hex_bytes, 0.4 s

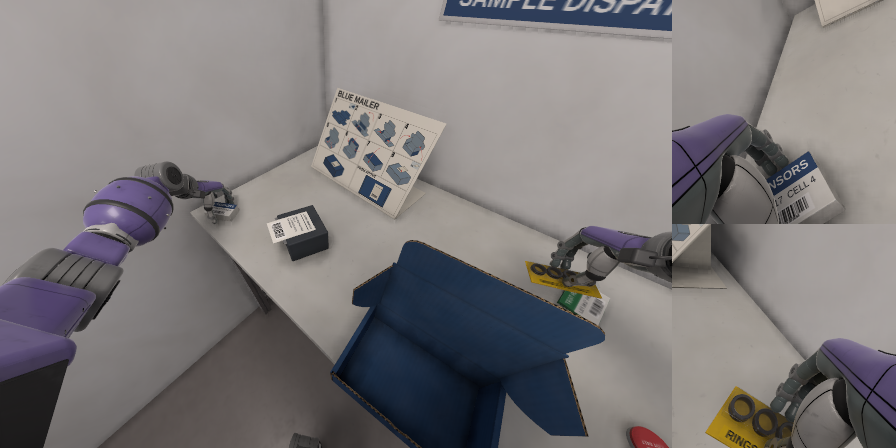R 432 369 222, 0 100 1, 31 -1 95, 24, tips 15 26 125, 24 65 126, 6 65 125, -10 43 56. L -371 502 529, 0 100 0, -20 0 -98, 76, tips 15 -2 125, 23 -92 125, 6 -93 125, -10 -40 66. Base. Head 12 47. Camera 1382, 0 73 68, 100 0 0

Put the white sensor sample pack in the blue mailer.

800800800800800800E728008008008008008008008008008008008008008008008008008007197FF75F8008008B38008008A3800800800800800800800800800
